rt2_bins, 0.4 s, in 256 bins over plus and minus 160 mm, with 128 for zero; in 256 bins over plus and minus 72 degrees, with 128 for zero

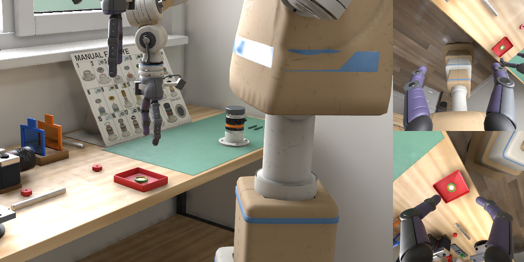R 283 -289 131, 0 0 -100, -27 96 0, 70, tips 0 -43 145, 0 43 145. L 347 -13 351, 0 0 -100, 0 -100 0, 126, tips 0 75 146, 0 -74 147. Base. Camera 260 1179 546, -6 -96 -26, -100 5 3

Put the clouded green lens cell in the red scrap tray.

1 128 128 128 128 128 128 114 128 128 128 128 128 128 128 128 128 128 128 128 0 128 128 128 128 128 128 128 128 128
